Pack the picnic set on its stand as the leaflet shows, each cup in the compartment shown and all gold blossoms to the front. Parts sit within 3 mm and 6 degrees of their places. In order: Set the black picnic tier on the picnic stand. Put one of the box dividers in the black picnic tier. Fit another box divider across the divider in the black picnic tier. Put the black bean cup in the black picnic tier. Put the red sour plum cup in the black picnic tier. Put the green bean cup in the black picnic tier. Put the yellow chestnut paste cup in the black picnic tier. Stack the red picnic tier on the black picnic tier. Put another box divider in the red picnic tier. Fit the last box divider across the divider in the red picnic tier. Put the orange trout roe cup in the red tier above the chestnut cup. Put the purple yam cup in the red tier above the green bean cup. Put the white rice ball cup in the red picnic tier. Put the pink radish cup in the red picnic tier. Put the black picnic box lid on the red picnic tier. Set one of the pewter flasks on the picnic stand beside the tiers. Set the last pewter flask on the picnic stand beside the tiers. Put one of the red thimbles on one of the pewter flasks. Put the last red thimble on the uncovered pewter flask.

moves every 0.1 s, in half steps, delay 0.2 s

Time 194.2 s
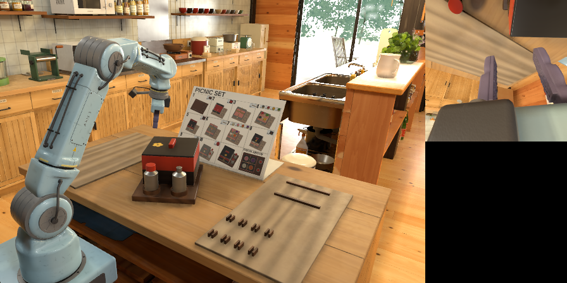C521 R447596549484598507510508401042e427528469

R502542560504536504500
R502546556504536504500
R501548552506534504500
R501554548506534504500
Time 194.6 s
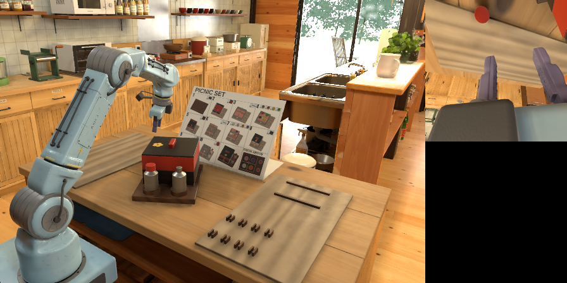C521 R448605563482597514483511402042e429535480

R503560544506530504500
R501562538504524502500
R501552524502514502500
R500538514
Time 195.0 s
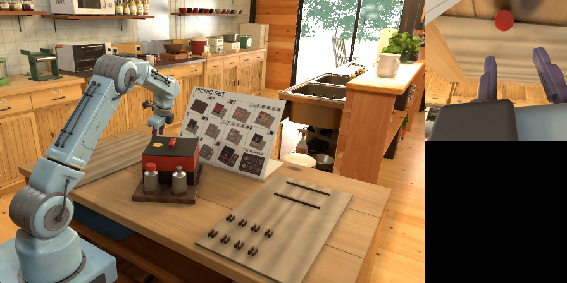C521 R448617573483596521460513409042e431541488

R502518504502502500500
hold
hold
hold
